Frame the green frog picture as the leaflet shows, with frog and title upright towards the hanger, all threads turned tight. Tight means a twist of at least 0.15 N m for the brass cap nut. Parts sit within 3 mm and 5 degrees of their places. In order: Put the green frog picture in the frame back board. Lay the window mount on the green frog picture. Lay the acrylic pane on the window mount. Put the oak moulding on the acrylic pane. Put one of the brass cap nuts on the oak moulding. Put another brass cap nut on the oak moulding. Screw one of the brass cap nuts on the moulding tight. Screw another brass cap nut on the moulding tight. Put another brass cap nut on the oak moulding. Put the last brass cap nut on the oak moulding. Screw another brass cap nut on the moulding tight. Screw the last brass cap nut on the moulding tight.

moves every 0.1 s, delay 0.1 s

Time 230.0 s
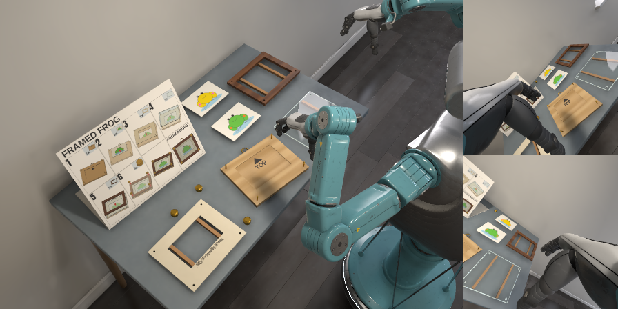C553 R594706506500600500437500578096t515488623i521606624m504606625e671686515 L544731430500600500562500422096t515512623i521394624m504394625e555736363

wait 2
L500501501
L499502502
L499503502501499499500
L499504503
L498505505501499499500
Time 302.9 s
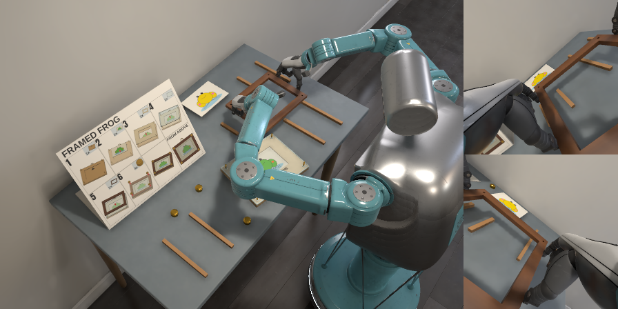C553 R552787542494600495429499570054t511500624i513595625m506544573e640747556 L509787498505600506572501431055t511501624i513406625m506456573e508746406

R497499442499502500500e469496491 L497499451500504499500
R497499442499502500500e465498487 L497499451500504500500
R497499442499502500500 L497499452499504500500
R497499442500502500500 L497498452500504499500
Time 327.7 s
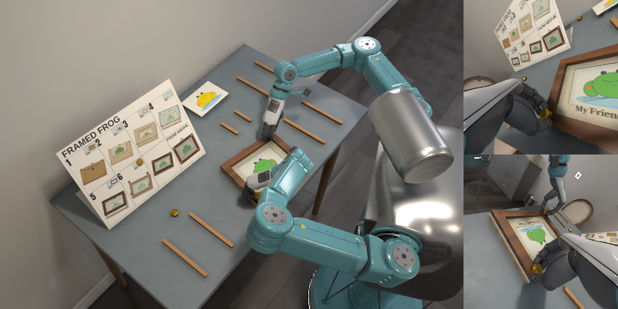C553 R535796494501600500436501423017t514530624i523562625m506562625e617743536 L519796429500600500598500482017t515470624i524437625m506438625e519724358

R500500499500541500500t502507498i500498499m500499499e514492503 L500500500500541500500i499503499
R500500499500540500500t502506499m501500500 L500500499500541500500
R500500499500540500500t503505499i500499500 L500500499500540499500t501493498i499504499e502500468
R500500500500541500500t503506499i500499500m500498500 L500501500500540499500t501492498i499505499
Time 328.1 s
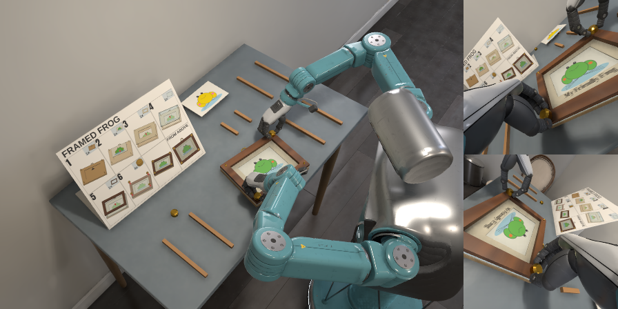C553 R535796494501600500403501474018t514530624i524563625m506563625e620741537 L519796429500600499570500428018t515470624i524436625m506437625e519724343

R499500500500541500500m500497499 L501501500500540499500t501491498i499506499m500504499
R499500500501538500500m500498499 L501501499500538499500
R499500500501535500500t503504499 L500501500500535500500t501492498
R500500500501533500500e471497491 L500501500500533500500t501494499i500505499m500503499
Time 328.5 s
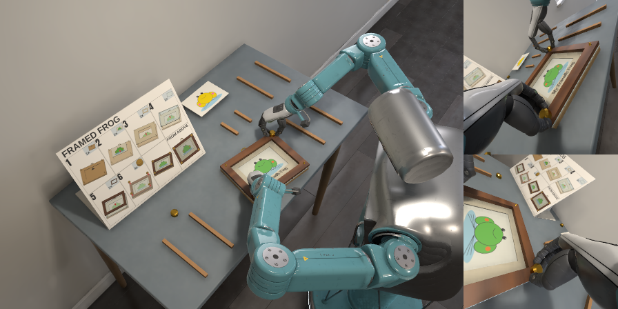C553 R535796494500600499405501531018t515530624i524563625m506563625e612741535 L519796429500600499520499402017t515469624i524436626m506437625e520724337

R500500500501534500500 L501500500500534500500t501495499i500504499m500502499e494533498
R499500500501536499500i499498499m500497499 L501500500500536500500t501496499i500503499m500501499
R499500500501539499500t502506499i499497499m500496499 L501501499500539500500t501496499i500502499m500500499
R500500501501542499500e463500480 L501501500500542500500t501497499
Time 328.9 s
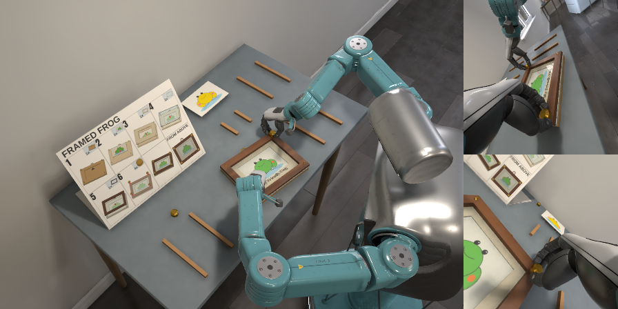C553 R535796494500600499434501575018t516530624i524563625m506564625e598741530 L519796429500600500469500405018t515470624i524437626m506437625e517737339

R500500500501543499500t502508498m500495498e464488478 L501500500500543500500t501496499i499503499
R500500500501543499500t501507498m500496498e467478476 L500500500500543500500t500493498i499504499m500503499
R500500500501538499500t501506498m500497499e473477477 L500500500500538500500t500489498i499505499m500505499
R500500500501532499500t501505499e480479480 L501499500500532500500
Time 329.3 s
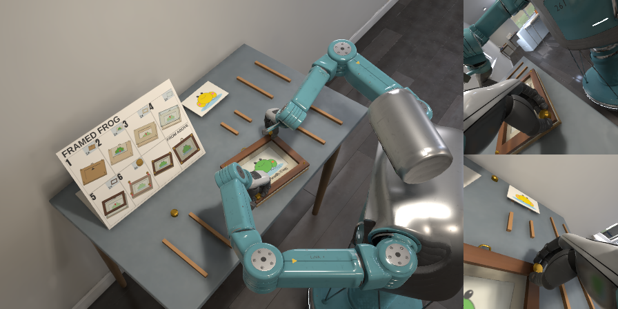C553 R534796494499600499496501600018t516531624i524563625m506563625e585734521 L519796429501600500415501447017t516470624i524438625m506437625e516743352

R500499500501521499500t500502500i500499500m500499500e488483486 L501499500499520501500t500495499i500502499m500502499
R500498500t500500501i500501500m500499500 Lt500500499i500499500m500499500
R500498500500493500500t500499500m500501500e503489500 L500499500500493501500t500501500i500498500m500498500
R500499500500480500500t500499500i500502500m500502500 L500499500500480501500t500501500i500497501m500497500
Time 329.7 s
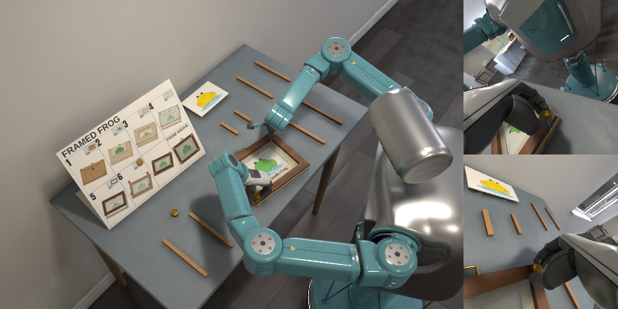C553 R534796494500600500513500599020t516530625i524565625m506564625e582728517 L520796429500600500408500462019t515472625i524438625m506436625e517743356

R500499500500470500500t500498500i500502500m500503500e517491513 L500499500500470501500t500502500i500496500m500497500
R500500500500462500500t500496500i500504500m500504500 L499500500500462501500t500503500i500496500m500496500
R501500500500458500500t500494500i500505500m500505500 L499500500500458500500t500505500i500494500m500495500e502486466
R501499500500458500500 L500499500501458500500i500495500
